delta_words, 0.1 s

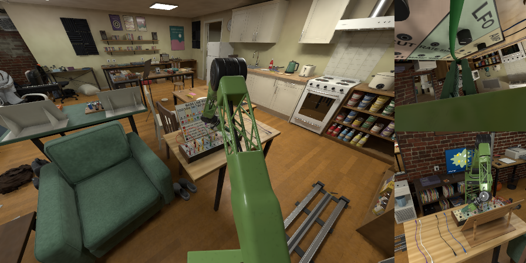R 268 610 884, 78 62 6, -5 -4 100, 9. Base. Head -2 35. Camera 1493, 0 57 82, 100 0 0

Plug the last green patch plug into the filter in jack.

R left 5 up 17 near 4 tipaway 4 cw 5 tipleft 9 close 9 B500500500 E499500
